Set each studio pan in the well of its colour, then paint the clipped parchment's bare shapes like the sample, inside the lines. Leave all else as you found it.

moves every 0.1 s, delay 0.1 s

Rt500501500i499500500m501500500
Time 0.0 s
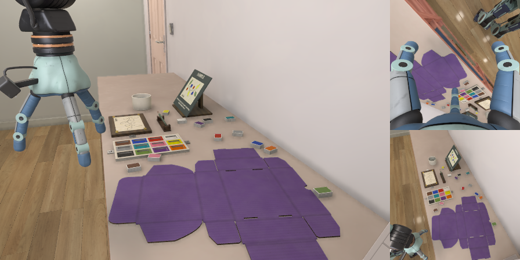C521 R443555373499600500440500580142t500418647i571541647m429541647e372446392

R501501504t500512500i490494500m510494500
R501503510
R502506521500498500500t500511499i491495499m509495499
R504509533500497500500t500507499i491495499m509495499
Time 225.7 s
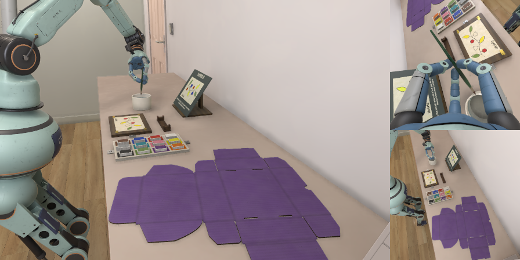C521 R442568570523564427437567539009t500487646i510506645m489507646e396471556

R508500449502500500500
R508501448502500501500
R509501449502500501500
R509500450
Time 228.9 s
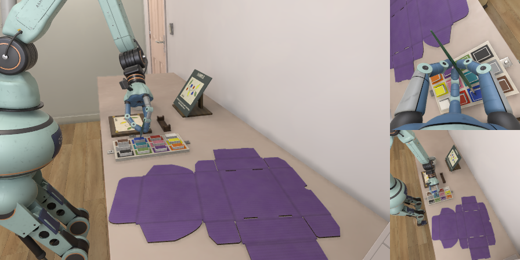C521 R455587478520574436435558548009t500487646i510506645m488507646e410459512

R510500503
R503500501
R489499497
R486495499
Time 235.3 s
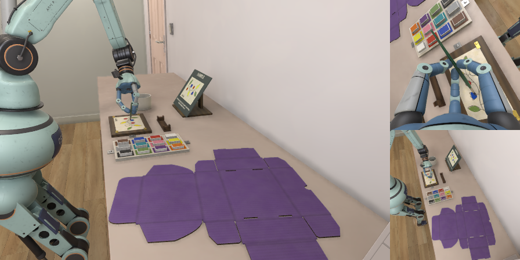C521 R437588530520574436435559548009t500487646i510506645m489507646e401463541

R502497499
R502494501
hold
hold
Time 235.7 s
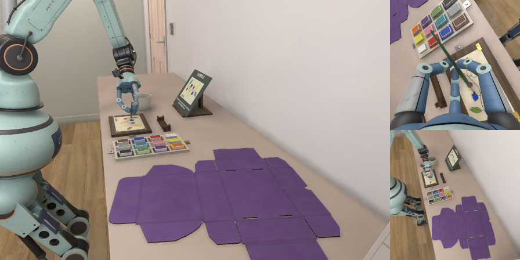C521 R438586530520574436435559548009t500487646i510506645m489507646e400462540

hold
R500494501
R500486503
R500476511499500500500
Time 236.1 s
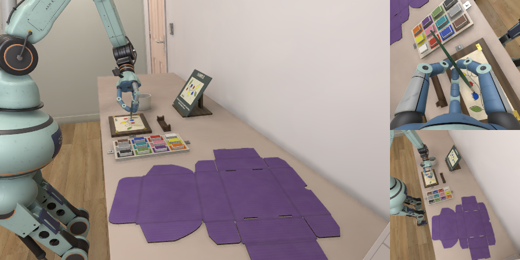C521 R438585530520574436435559548009t500487646i510506645m489507646e399460539

R500469521497500499500
R500471534496500499500
R501477545496500499500
R501485552495500499500
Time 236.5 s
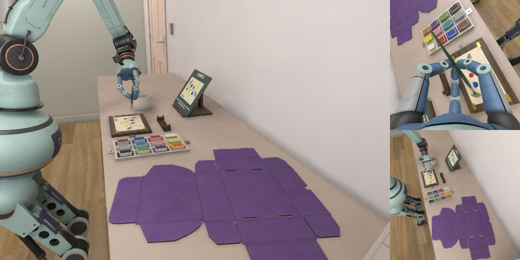C521 R438572541521571433435561545009t500487646i510506645m489507646e394459541

R501491552495500499500
R501495553496500499500
R501498553496500499500
R501499554496500498500
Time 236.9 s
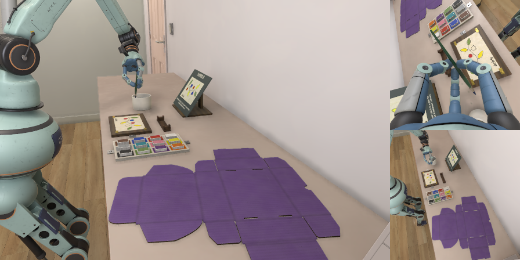C521 R438568564522566429436565541009t500487646i510506645m489507646e394468555

R501501553496500498500
R501506550496500499500
R501513542497499499500
R501522525
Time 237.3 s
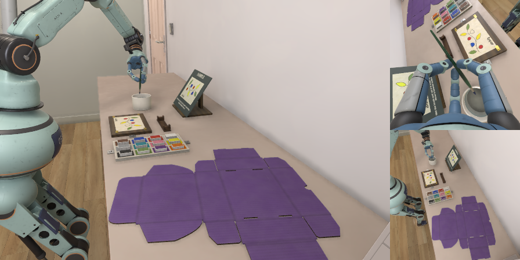C521 R439570586523561424438569537009t500487646i510506645m489507646e395484569

R501528509
R501523500
R500515499
R500507499
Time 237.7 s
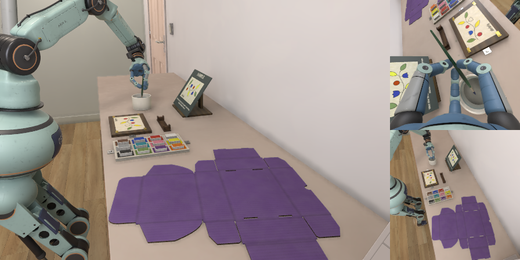C521 R439579590524561424438570536009t500487646i510506645m489507646e396491573

hold
hold
R500500500
R500499500
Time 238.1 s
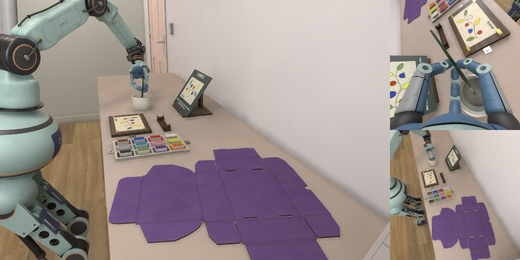C521 R439580590524561424438570536009t500487646i510506645m489507646e396491573

R500494500
R500487500
R501476496
R502470488
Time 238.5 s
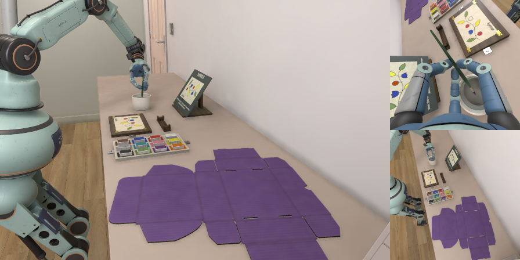C521 R439576590524561424438570536009t500487646i510506645m489507646e395487571

R504476472501501500500
R507488457502501501500
R509496449502500501500
R509498448502500501500
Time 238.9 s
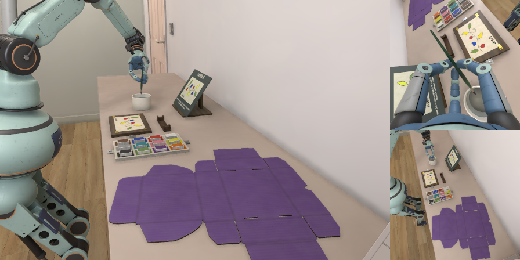C521 R441568576523563426438568538009t500487646i510506645m489507646e396474560

R508499448502500501500
R509500449502500500500
R509501450502500500500
R509501448502500501500
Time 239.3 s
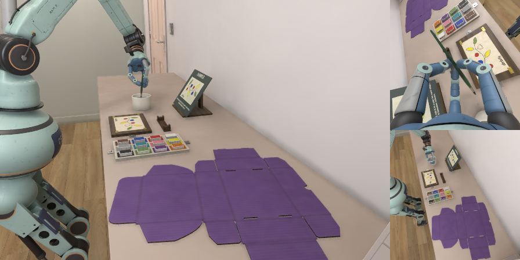C521 R445568554523565428437567540009t500487646i510506645m489507646e397464547

R508501448502500501500
R508501448
R508500449502500500500
R509501450502500501500
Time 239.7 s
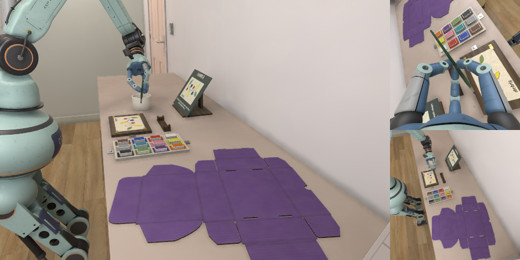C521 R449569531522568430436565542009t500487646i510506645m489507646e398457534

R509502449502500501500
R509502448502500500500
R508503449502500500500
R508506449502500501500
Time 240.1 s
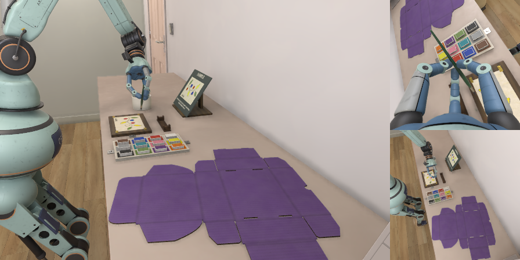C521 R453570509521571432436562545009t500487646i510506645m489507646e398454523

R509509450
R509512452501500500500
R508517457502500500500
R505520465
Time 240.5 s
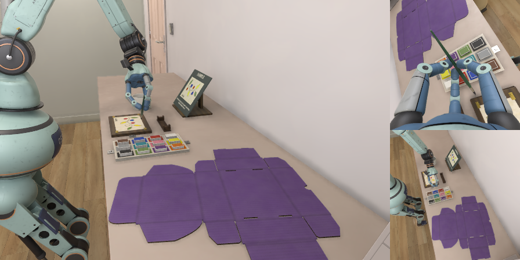C521 R456575488520573434435560546009t500487646i510506645m489507646e402454515

R504520477501500500500
R503518488
R502514495
R500510498
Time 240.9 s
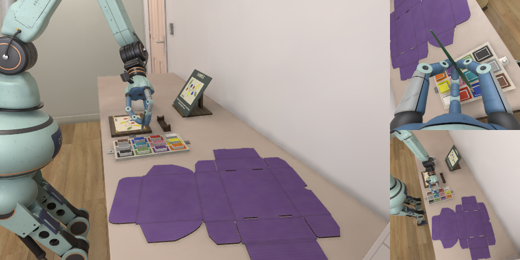C521 R458583479520574436435559548009t500487646i510506645m489507646e409458513

R500506499
R500504500
R500503500
R500503500
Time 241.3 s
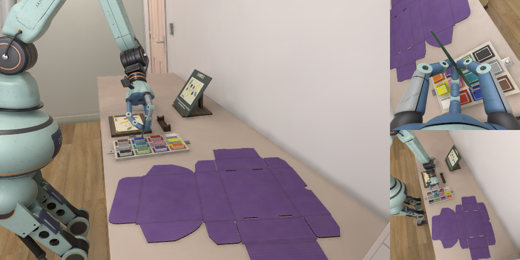C521 R458586478520574436435559547009t500487646i510506645m489507646e410460513

R500503500
R499502500
R491501498
R485501496
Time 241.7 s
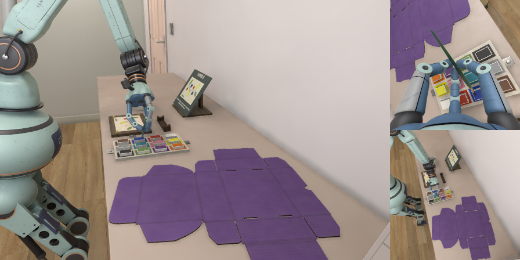C521 R457587478520574436435559547009t500487646i510506645m489507646e411460513

R496500499
R510500503
R503500501
R490500497
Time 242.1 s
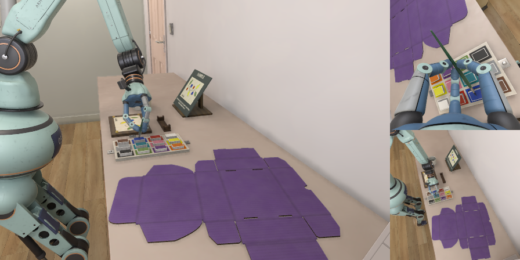C521 R457587478520574436435559547009t500487646i510506645m489507646e411460513

R497500499
R510500503
R503500501
R489499497
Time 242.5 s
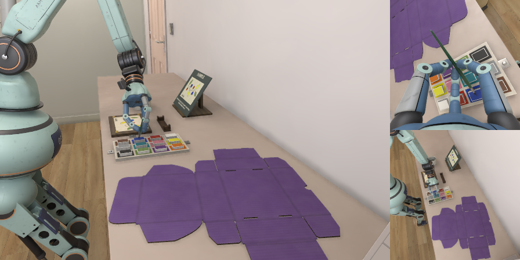C521 R457587478520574436435559547009t500487646i510506645m489507646e411460513

R487495497
R493492503
R493490516
R489491528
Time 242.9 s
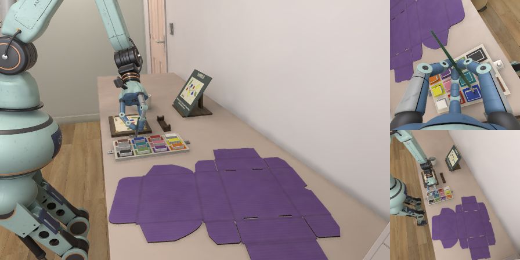C521 R452584478520574436435559548009t500487646i510506645m489507646e406457514

R485493538
R482497543
R482499544
R482501544
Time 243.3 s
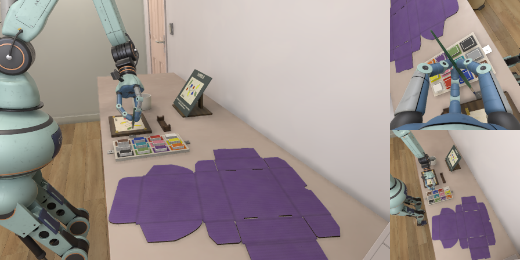C521 R445582495521573435435560547009t500487646i510506645m489507646e402455522

R484503540
R485504537
R488507528
R492509519
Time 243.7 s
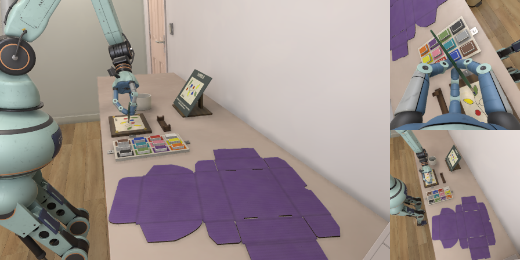C521 R438583512521573435435560547009t500487646i510506645m489507646e400457531

R497509510
R499508503
R500505500
hold
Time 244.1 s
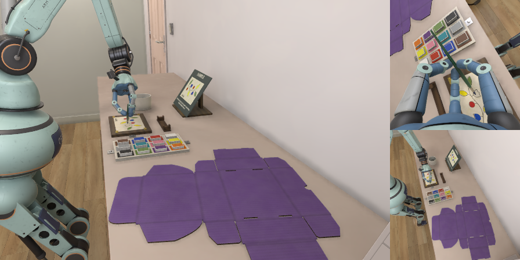C521 R437586516520573435435560547009t500487646i510506645m489507646e401459534

hold
R500502499
R500504499
R500504499
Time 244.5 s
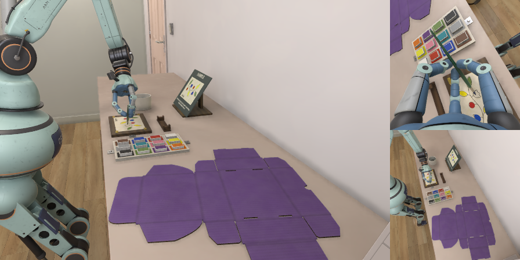C521 R437587515520574435435559547009t500487646i510506645m489507646e402460534

hold
R500501500
hold
hold
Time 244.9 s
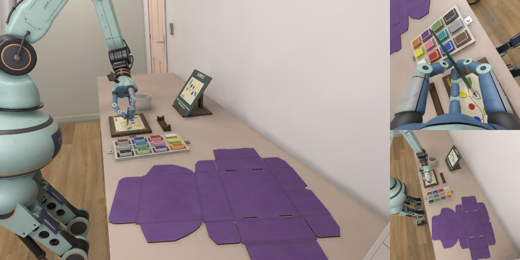C521 R437588515520574435435559547009t500487646i510506645m489507646e402460534

hold
R500500497
R500499494
R502499497
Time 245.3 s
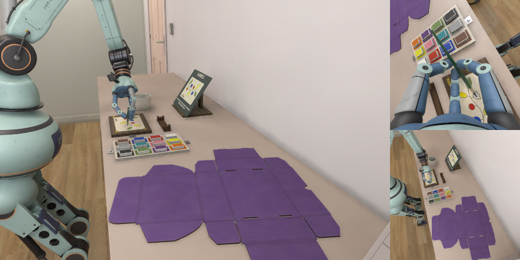C521 R437588514520574435435559547009t500487646i510506645m489507646e402460533

R503500502
R502500505
R500500506
R497500504
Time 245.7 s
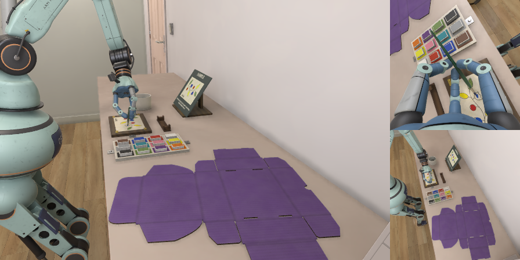C521 R438588515520574435435559547009t500487646i510506645m489507646e403460534

R495500502
R496500499
R498500497
R500500496
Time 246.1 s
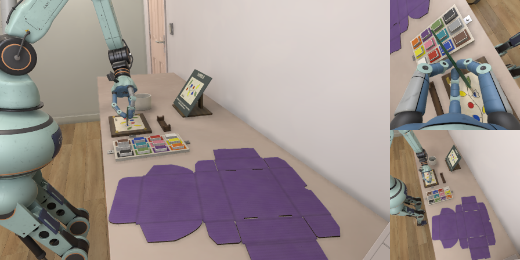C521 R436588516520574435435559547009t500487646i510506645m489507646e402460534

R500500496
R500500497
R500500497
hold
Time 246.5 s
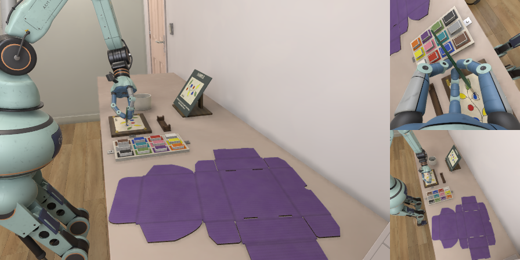C521 R436588514520574435435559547009t500487646i510506645m489507646e402460533

R501500498
R502500497
R501500496
R501500499
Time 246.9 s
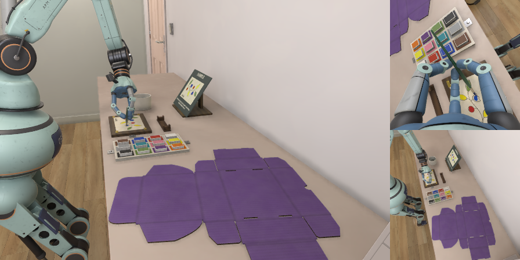C521 R437588513520574436435559547009t500487646i510506645m489507646e402460533

R502500502
R504500503
R505500504
R504500504
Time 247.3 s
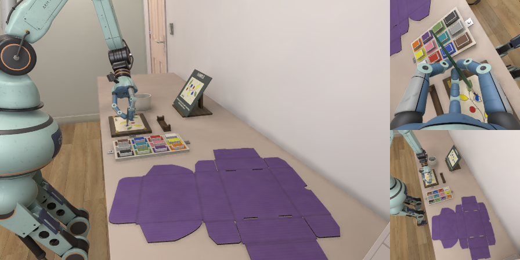C521 R438588514520574435435559547009t500487646i510506645m489507646e403460533

R502500504
R500500504
R499500505
R498500505
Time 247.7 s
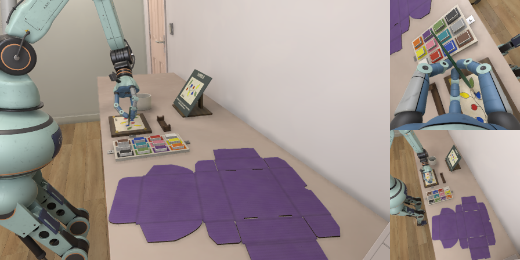C521 R438588515520574435435559547009t500487646i510506645m489507646e403461534

R496500503
R495500501
R494500500
R494500499
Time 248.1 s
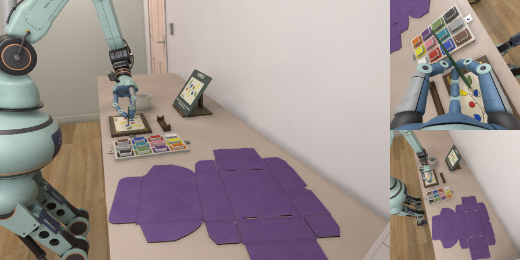C521 R437588517520574435435560547009t500487646i510506645m489507646e402460535

R495500499
R498500498
R501500497
R502500496
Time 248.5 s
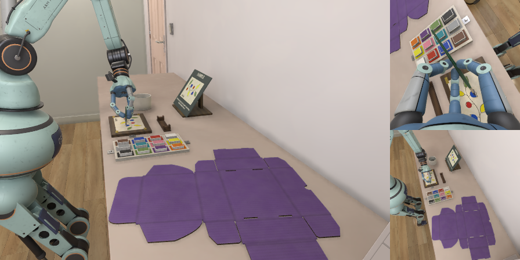C521 R435588516520574435435559547009t500487646i510506645m489507646e402460534

R501500495
R500497497
R500495500
R500496501
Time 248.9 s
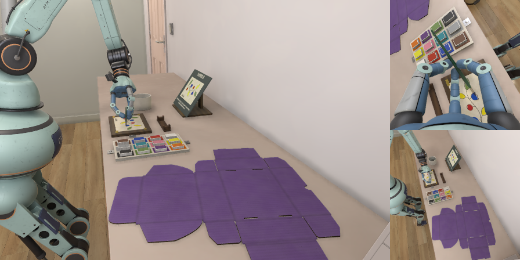C521 R436587514520574435435559547009t500487646i510506645m489507646e401459533

hold
hold
hold
R500493501
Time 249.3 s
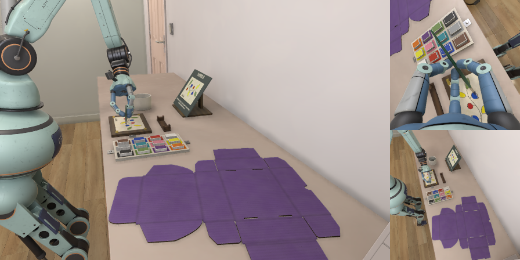C521 R436586515520574435435559547009t500487646i510506645m489507646e401459533

R500485503
R500476513499500500500
R501471525497500500500
R501473539496500499500
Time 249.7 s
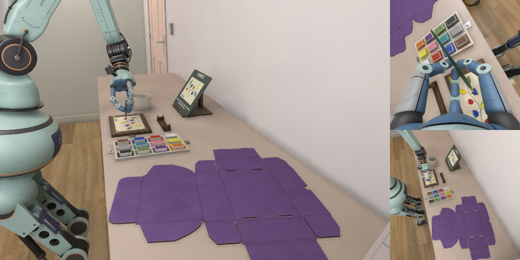C521 R436579518520573435435560547009t500487646i510506645m489507646e395455532

R502479548496500499500
R502486553496500499500
R502491553497500499500
R502494554497500499500
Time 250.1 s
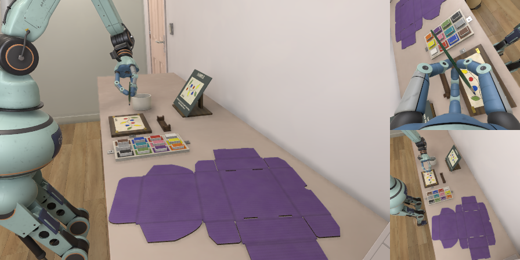C521 R437570539522569431436564543009t500487646i510506645m489507646e393458541

R503496553497500499500
R503498554496500499500
R502499554496500499500
R502501554497500499500
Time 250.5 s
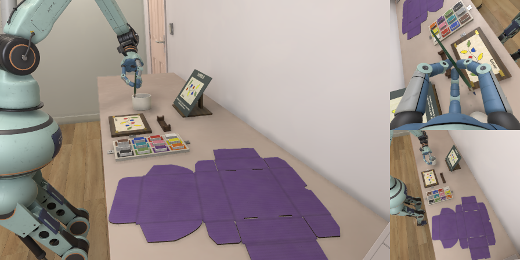C521 R438568563523564427437567539009t500487646i510506645m489507646e394469556

R503502552497499499500
R503505551497499499500
R502511547498500499500
R502521528
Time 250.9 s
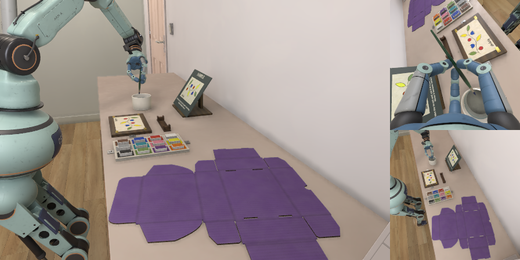C521 R438570586523561424438569536009t500487646i510506645m489507646e394484570

R501529510
R501524500
R500515498
R495507495
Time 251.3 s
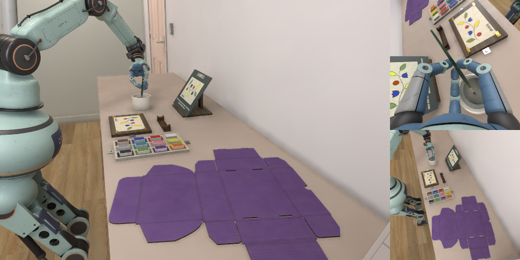C521 R439579591524560424438570536009t500487646i510506645m489507646e396492573

R491503492
R499500494
R511499498
R516500503
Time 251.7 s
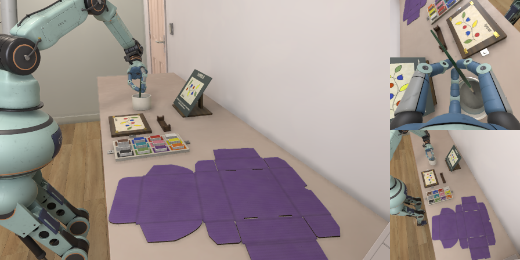C521 R438581589524560424438570536009t500487646i510506645m489507646e396490573

R513500507
R501500506
R489500502
R484500496
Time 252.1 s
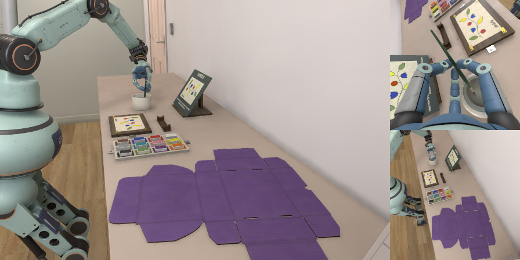C521 R440581591524560424438570536009t500487646i510506645m489507646e396492573

R487500493
R499500494
R511500498
R516500504
